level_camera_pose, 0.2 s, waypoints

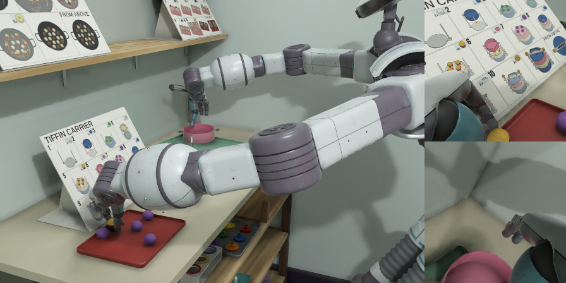R -60 540 2077, 3 100 7, 26 -8 96, 119, tips 22 -37 138, 30 151 138, 6 152 139. L -275 600 1186, 6 95 31, 67 19 -72, 16, tips 21 -33 154, 23 -85 155, 9 -55 93. Base. Camera 635, 0 29 96, 100 -1 0
R485635769503600507526492596119t500500500i500500500m500500500 L431650547506595531567519428016t500500500i500500500m500500500 B500500500

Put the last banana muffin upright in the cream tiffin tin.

L431650547506595530566519427013t500497500i500503500
